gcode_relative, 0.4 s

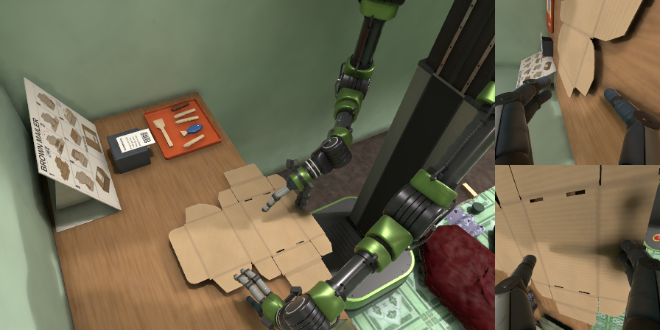R 456 -13 39, 39 0 -92, -92 0 -39, 126, tips 0 -73 145, 12 71 147, -12 71 147. L 691 180 61, 23 -88 -41, -10 39 -91, 79, tips 0 49 146, 12 -47 147, -12 -47 147. Base. Camera 915 513 1019, -34 -56 -76, -88 46 5

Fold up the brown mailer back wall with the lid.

T1 G91 G1 X-0.2 Y0.3 Z-0.8
T2 G91 G1 X0.0 Y0.0 Z0.0 A0.0 B0.0 C0.0 S79.4
